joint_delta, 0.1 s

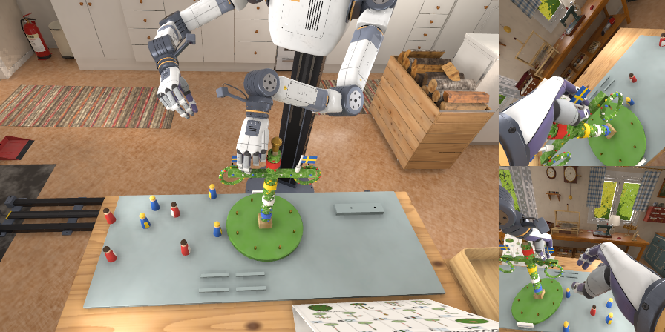R joints 43 52 -42 100 83 -36 18, 616 -160 395, 12 66 -74, 91 23 34, 36, tips 15 21 125, 24 72 125, 7 72 126, -10 40 66, -21 39 59. L joints 51 3 -40 77 3 -92 46, 679 54 322, 2 6 -100, -98 -21 -3, 5, tips 16 -36 125, 24 -56 125, 6 -56 126, -10 -42 57, -22 -41 52. Torso joints 913. Base. Camera 1176 273 891, -63 -27 -72, -43 90 4

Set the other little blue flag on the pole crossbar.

R500500500500500500500499t500500500i500500500m500500500r500500500l500501499 L496500499496498507502495t500491497i499503499m500505498r500500500l500500500 B500500500
